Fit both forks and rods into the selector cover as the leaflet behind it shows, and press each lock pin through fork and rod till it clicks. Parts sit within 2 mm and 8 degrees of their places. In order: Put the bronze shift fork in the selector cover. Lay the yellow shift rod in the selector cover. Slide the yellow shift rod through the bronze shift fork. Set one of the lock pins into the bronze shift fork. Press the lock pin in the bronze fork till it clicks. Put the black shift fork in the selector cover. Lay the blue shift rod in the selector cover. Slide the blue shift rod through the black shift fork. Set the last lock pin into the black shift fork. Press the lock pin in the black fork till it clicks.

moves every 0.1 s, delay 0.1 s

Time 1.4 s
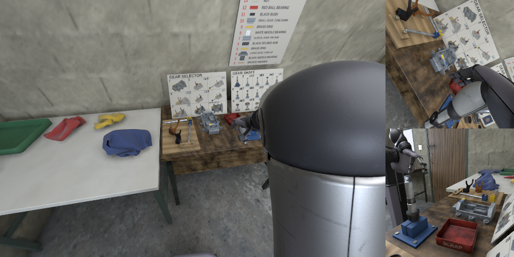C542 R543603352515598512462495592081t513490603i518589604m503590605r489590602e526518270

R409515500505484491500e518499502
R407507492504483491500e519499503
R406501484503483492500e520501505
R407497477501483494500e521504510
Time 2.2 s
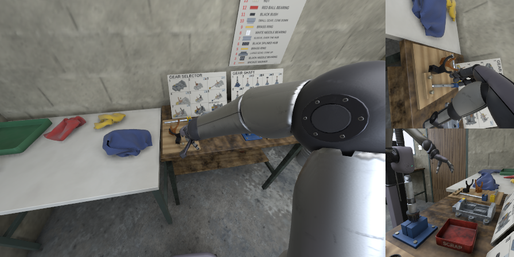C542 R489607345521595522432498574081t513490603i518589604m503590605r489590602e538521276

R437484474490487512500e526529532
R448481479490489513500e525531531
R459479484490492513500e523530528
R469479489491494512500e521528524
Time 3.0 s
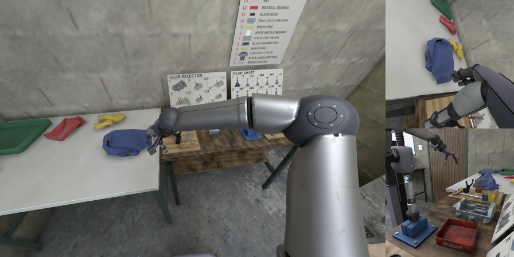C542 R462597334496600507421493560081t513490603i518589604m503590605r489590602e550537291

R497495499e504506503
R498497499499500501500
hold
R499499499
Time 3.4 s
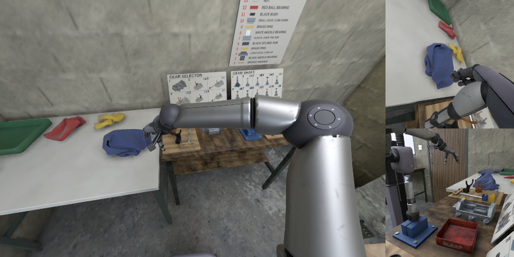C542 R461595334493600505420492560081t513490603i518589604m503590605r489590602e551538292

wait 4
R499499499
hold
hold
B501500500
B507497502
B517492504
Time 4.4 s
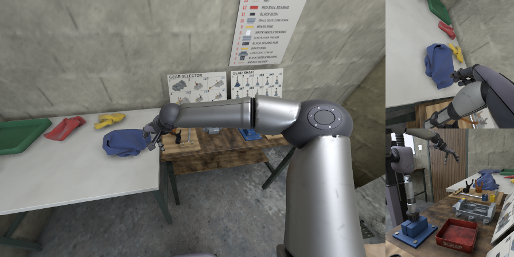C542 R461595334493600505420492560081t513490603i518589604m503590605r489590602e551538292

B529486507
B540481509
B549477511
B556474513
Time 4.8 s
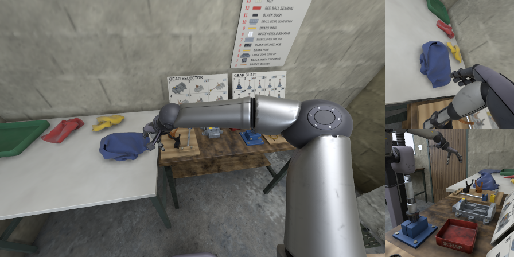C542 R461595334493600505420491560081t513490603i518589604m503590605r489590602e552538295

B560473514
B561472514
B559472514
B556474513
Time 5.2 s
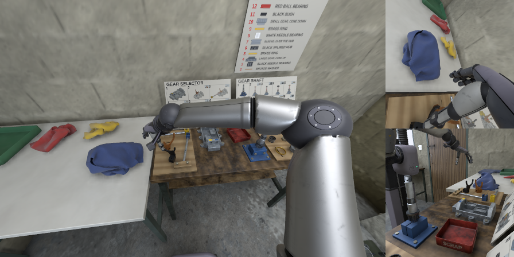C542 R461595334493600505420492560081t513490603i518589604m503590605r489590602e552538295

B550477512
B542481510
B532485508
B521490505
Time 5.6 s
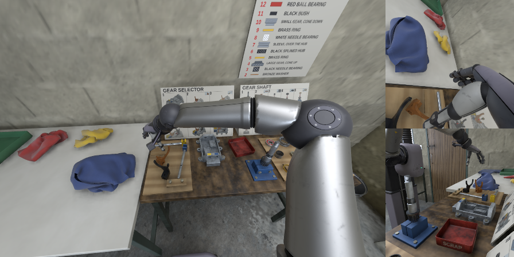C542 R460595334493600505420492560081t513490603i518589604m503590605r489590602e551538292

hold
hold
hold
hold
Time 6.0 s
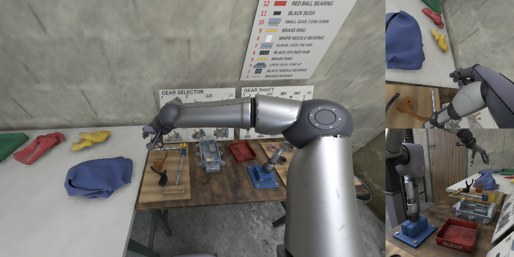C542 R460595334493600505420492560081t513490603i518589604m503590605r489590602e551538291

hold
hold
hold
hold
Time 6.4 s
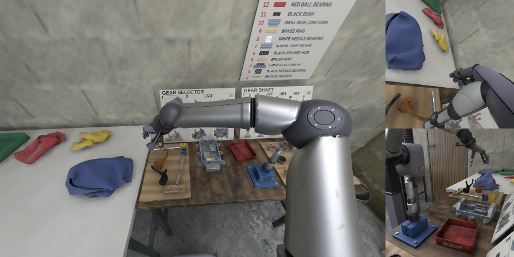C542 R460595334493600505420492560081t513490603i518589604m503590605r489590602e551538291

R499500499
R499505499e500505500
R499513499e500513500
R500523499e500522500
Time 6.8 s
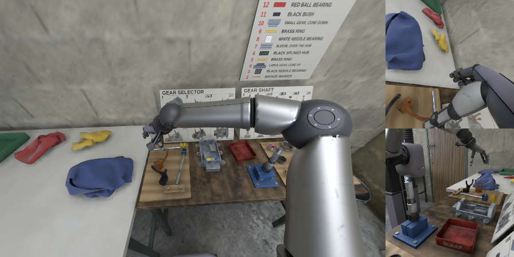C542 R460595334493600505420492560081t513490603i518589604m503590605r489590602e551539292

R500530500e500528500
R500532500e500530500
R499529500e500530500
R499521499e501525500
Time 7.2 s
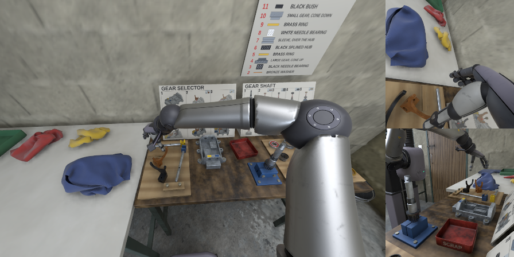C542 R461596334493600505420492560081t513490603i518589604m503590605r489590602e551539292

hold
hold
hold
hold
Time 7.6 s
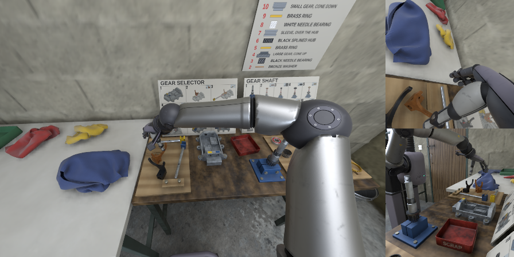C542 R460595334493600505420492560081t513490603i518589604m503590605r489590602e551538292

R500504499t500503501i500497501m500497500r500497500
R501507499t500511501i500489501m500488500r500488500
R501510498t500512501i500488501m500488500r500488500
R501510498t500512500i500488500m500488500r500489500
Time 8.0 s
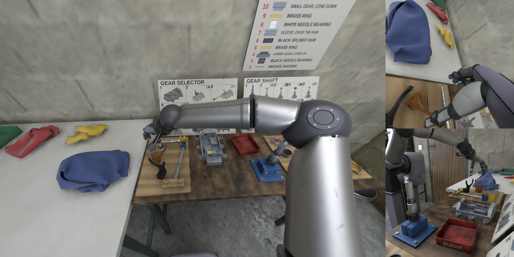C542 R461597334493600505420491560069t513498605i518579606m503580605r490580602e551538292

R501511498t500510500i500490500m500488500r500488500
R501511498t500512500i500489500m500488500r500488500
R501510499t500513500i500489500m500488500r500488500
R501510499500501500500t500511500i500489500m500488500r500488500
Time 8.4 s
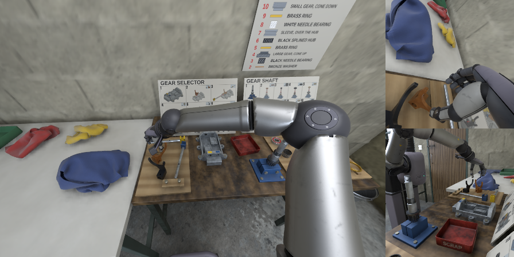C542 R461600334493600505420492560043t513511605i518567606m503567605r490567602e551538292

R501511499t500509500i500495500m500495500r500495500
R501511498t500503500i500494500m500495500r500495500
R500510498t500503500
R501510498t500504499i500495499m500497499
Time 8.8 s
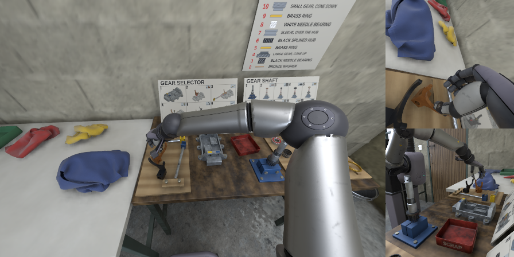C542 R462604333493600505421492560028t513519605i518559606m503559605r490559602e550539292

Rt501515496i500491497m500494498
R500504499t500501500i500500499m500499500
Ri500502501
hold
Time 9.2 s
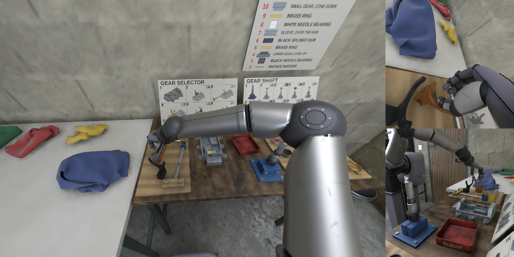C542 R462605333493600505421492560020t513524604i518556604m503556605r490559602e550539292

Ri500502501
hold
R499502499
R498513500
R497525501e492506505
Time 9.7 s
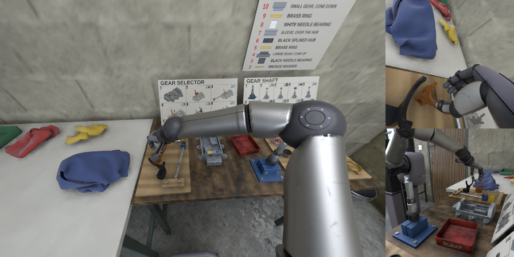C542 R462606333493600505421492560024t512521605i518557605m503557605r490559602e549539292

R497531501501500500500e490509507
R497530501
R498524501
R498518500
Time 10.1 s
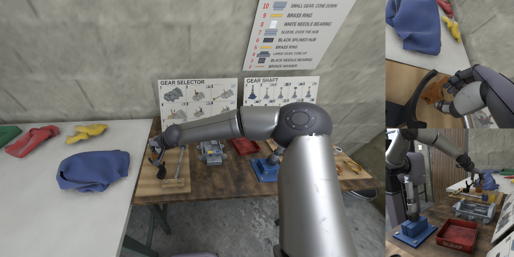C542 R461615334493600506421491560024t512521605i518558605m503557605r490559602e546541294

R499511500
hold
hold
hold
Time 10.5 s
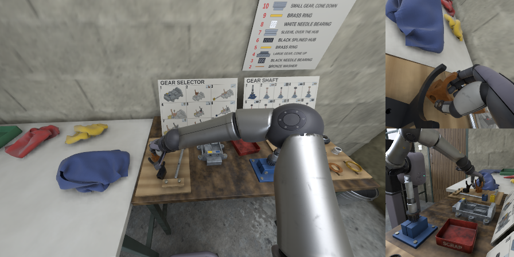C542 R461618334493600506421491560024t512521605i518558605m503557605r490559602e546542295

hold
Rt500507500i501497500m500496500
Rt501510499i501493498m500496501
Rt501511499i500493498
Rt502511498i500493498m500496501
Rt502511498i499493498m500496500
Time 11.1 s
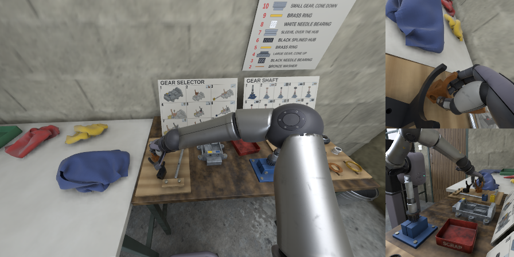C542 R461618334493600506421491560010t513530604i518551604m503554606r490559602e546542295

Rt502512497i500493498m500495500
Rt501513496m500495499
Rt501515494i500493497m500495498
Ri499493497m500494497
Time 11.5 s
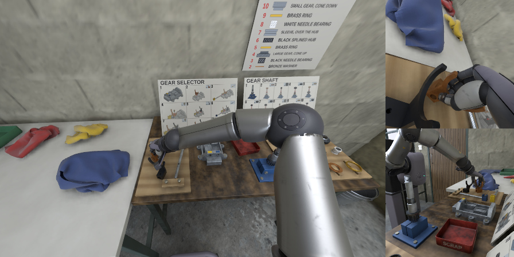C542 R461618334493600506421491560003t514535604i519550604m503550607r490559602e546542295

hold
Rm500494498
hold
hold
R500491499
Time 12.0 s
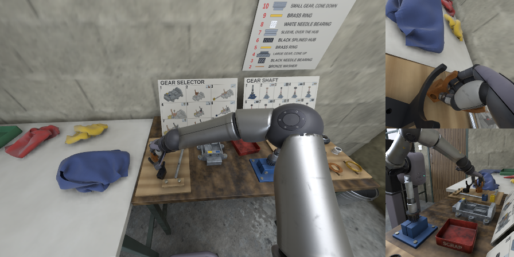C542 R461618334493600506421491560002t514535604i518550604m503550607r490559602e546542295

R502482499500501500500
R511470501501505500500
R524463503502510499500
R542465506504518498500e527474475
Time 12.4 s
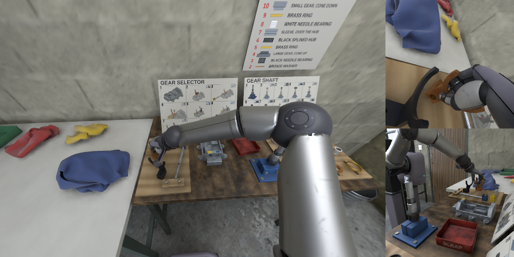C542 R464611334493600507423491563002t514535604i518550604m503549607r490559602e548538292

R558472508506525497500e532475471
R569482510507529496500
R574490511507532496500
R576495511507532495500
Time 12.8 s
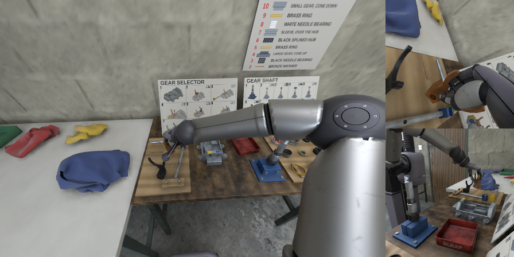C542 R483605338500599514443489581002t514535604i518550604m503549607r490559602e558532284

R576497512507533494500
R575500512506532493500e524496482
R571504511505531493500
R557512509504525494500
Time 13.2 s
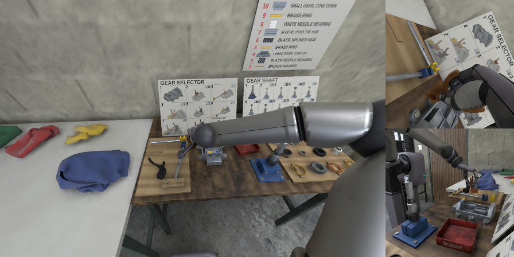C542 R506605342511598518472486595002t514535604i518550604m503549607r490559602e566530278

R541519506503518496500
R523517503502511497500
R511511502
hold
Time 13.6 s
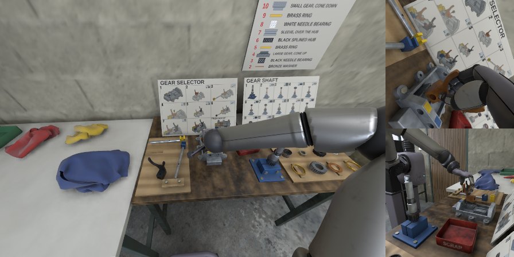C542 R517610343517597518487484598002t514535604i518550604m503549607r490559602e567531278

hold
hold
R499499499
R499499499501499500500
R500501499503498499500
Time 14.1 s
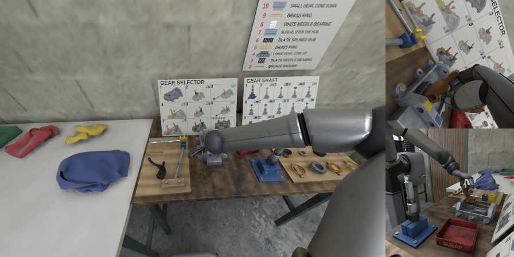C542 R517610343518597518487484598002t514535604i518550604m503549607r490559602e567531278

R500504498505497499500
R500506498
R499507498503498500500
R497505499501497500500
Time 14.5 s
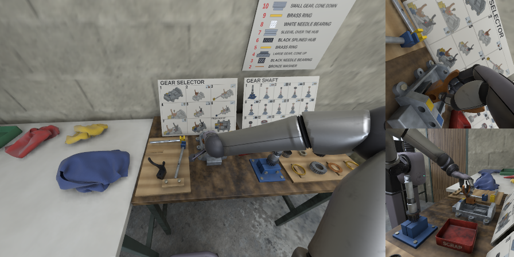C542 R517612343518596523485480597002t514535604i518550604m503549607r490559602e568532279

R496502500500496501500
R499501501498496506500
R503501502497498511500
R506502503496500514500
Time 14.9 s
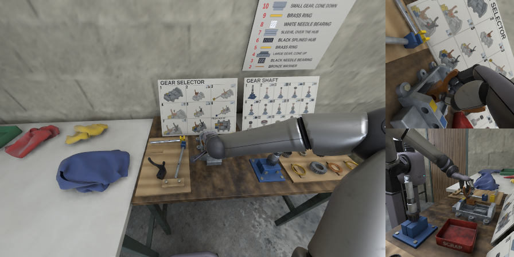C542 R517613344513597522482481596002t514535604i518551604m503549607r490559602e571534279

R507502504496502514500
R505502503
R503502502498503505500
hold
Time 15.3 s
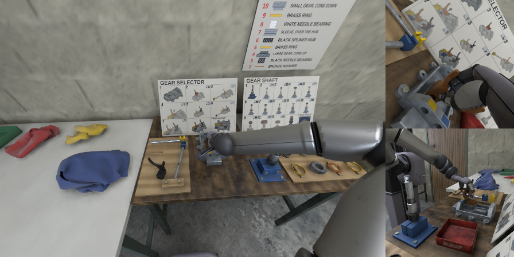C542 R518614345501598518486482597002t514535604i518550604m503549607r490559602e576537277

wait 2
R499500500500500500500t501510496i500494498m500496498
Rt500503499i500498500m500499500
R499499500t500499500i500501500m500501500r500501500
R499497500t500498500i500502500m500502500r500503500
R499485500t500497500i500503500m500503500r500504500
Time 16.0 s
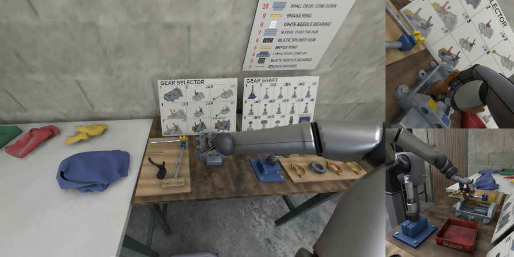C542 R519614345501598518487483598006t514533604i518552604m503551607r490559602e576537278

R498470500t500496500i500504500m500504500r500505500
R491455503499500500500t499488500i500509501m500509499r500506500
R480447507498501500500i499507501m501507499r500502500e483477489
R462456515496501499500i499503501m501504499r500498500e466480505
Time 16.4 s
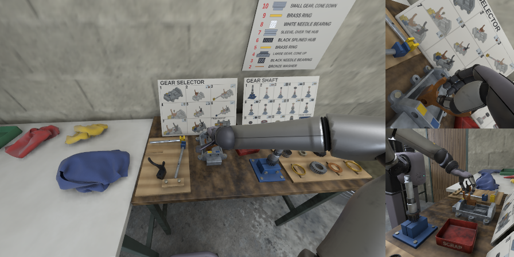C542 R517603346501599517488483598022t513524604i518559605m503558606r489565602e574532274

R446470522494502499500i499499500r500495500e451486521
R435485527493502499500i500498500r500495500e439495532
R428495529492502500500r500496500e434504537
R427503529492502500500e433513537
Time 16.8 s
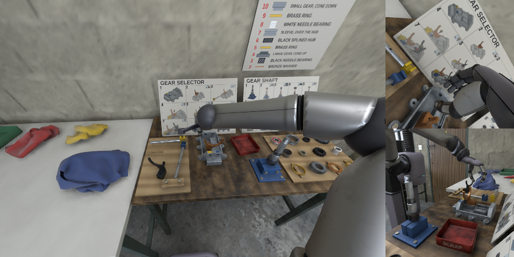C542 R500596353503599510490490599026t513521604i518559605m503559606r490560602e558529281

R427510528492502500500e433522536
R433523525493502500500e436530534
R442536521494501500500
R458547515
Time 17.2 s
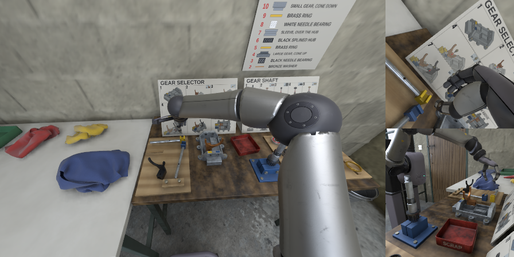C542 R480601361503600502492499600026t513521604i518558605m504559606r490559602e538537292

R474549509
R487538505
hold
R498509500500501500500
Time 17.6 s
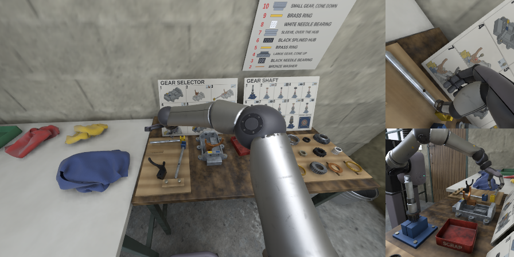C542 R473614364503600500492500600026t513521604i518558605m504559606r490559602e530544296

hold
hold
R500500499500500500500
R500502499t500501500i500498500m500497499r500498500
R501513500500499501500t500503500
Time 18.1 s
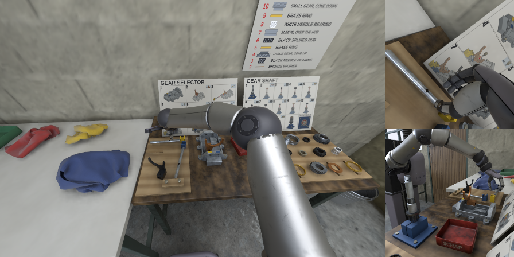C542 R473615364503600500493501600025t513521604i518558605m504559606r490559602e530544296

R501525500t500501501e501512506
R501530500t500504500i500498500
R501526500500500501500t499500500i500499500
R500517499
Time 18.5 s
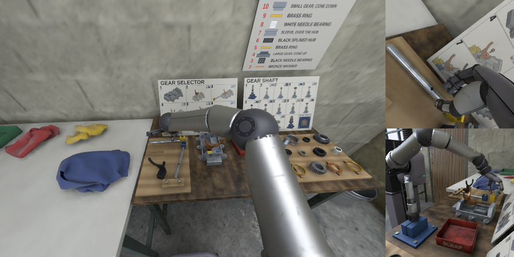C542 R473622364502600500492501600020t513523604i518556605m504556605r490557602e529548298

R500508499i500501500
hold
hold
hold
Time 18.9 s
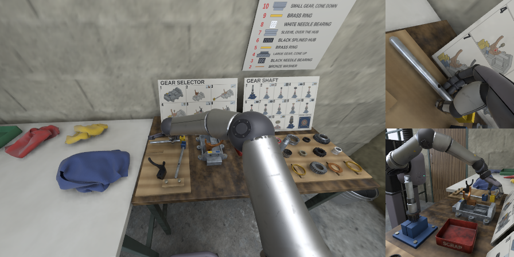C542 R473625364502600500492501600021t512523604i518557605m504556605r490557602e529549299

hold
Rt500506501i501496500m500496500
Rt501509499i500493498m500493497
Rt501510499i500493498m500493497
Rt502512498i500493498m500493497
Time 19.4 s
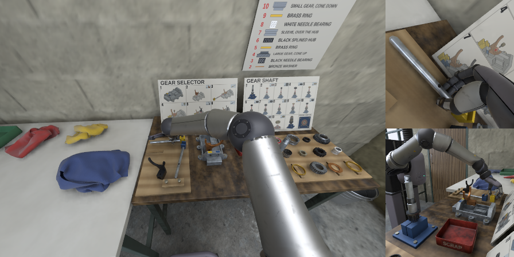C542 R473625364502600499492501600011t513528604i518551604m503551603r490557602e529549299

Rt502513497i500493498m500493497
Rt501515495i500493497
Rt501515495i499493497
Rt501516495
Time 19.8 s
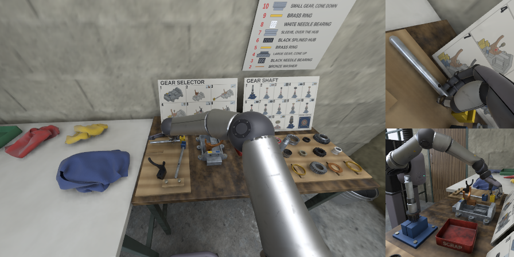C542 R473625364502600499492501600008t513530605i519550604m503550603r490557602e529549299

Rt501515495
hold
hold
R500491499
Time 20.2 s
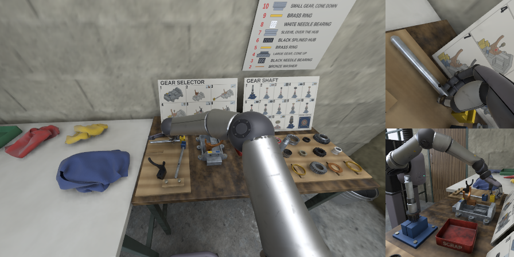C542 R473625364502600499492501600008t513530605i518550603m503550603r490557602e529549299

R501482498501501500500
R506469492501506500500
R512462482501512500500
R524466466500523500500e511463479
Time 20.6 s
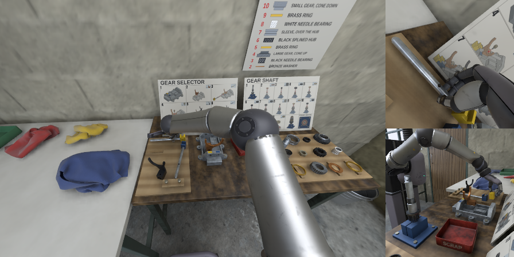C542 R475618362502600500497500600008t513530605i518550604m503550603r490557602e530544296

R534477453500533501500e511461475
R542487444500541501500e510462472
R547494440501544501500e508465472
R548497437501546501500e507469472
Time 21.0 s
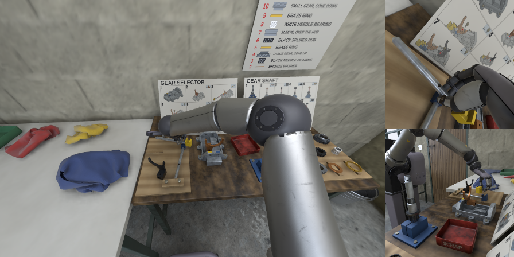C542 R486613348500600499533500594008t513530605i518550604m503550603r490557602e534532288

R549498437501546500500e507473474
R549498436500547500500e507477475
R549498436500547500500e509479476
R549499436500547500500e511481477
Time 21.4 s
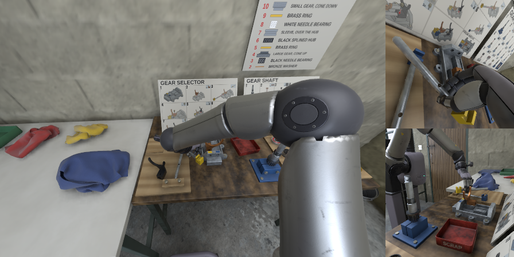C542 R500613329499600501573501568008t513530605i518550604m503550603r490557602e536524280

R549499437501546499500e513483478
R547501438500545499500e514486480
R544504443500542499500e514489483
R532513456500532500500e507496493
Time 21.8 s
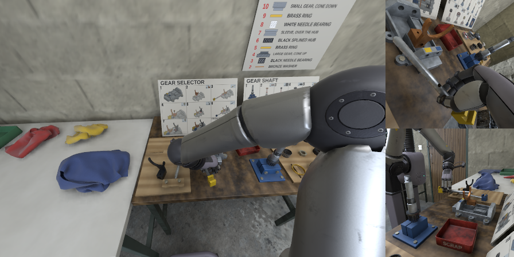C542 R515613310499600502596500527008t513530605i518550604m503550603r490557602e540520274

R520521472500520500500e499502503
R509519486e495505507
hold
R501505498
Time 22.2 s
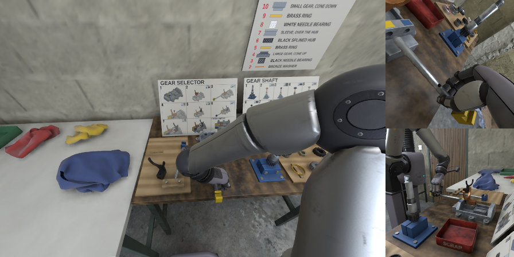C542 R520619304499600502599500510008t513530605i518550604m503550603r490557602e540520275

hold
hold
hold
R499501502501499499500
R498503505502499499500
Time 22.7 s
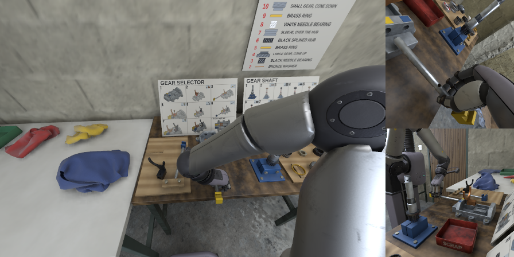C542 R520620304499600502599500510008t513530605i518550604m503550603r490557602e540520275

R498503508
R498501509
R499500510
R499499509
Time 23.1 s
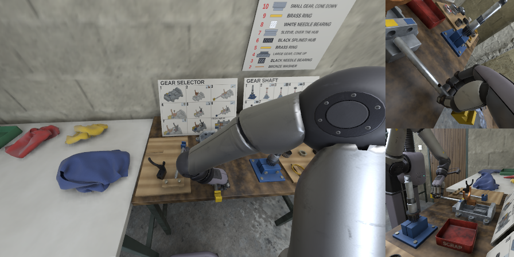C542 R520621306500600504599499511008t513530605i518550604m503550603r490557602e538521276

hold
hold
R499498501
hold
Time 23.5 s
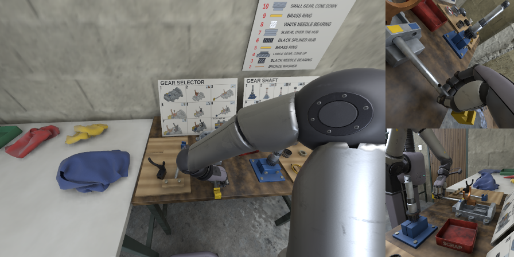C542 R520621308500600504599499511008t513530605i518550604m503550603r490557602e538521277

hold
R499499507500499500500
R499498514
R499499519e501506508
R498498520e502507509
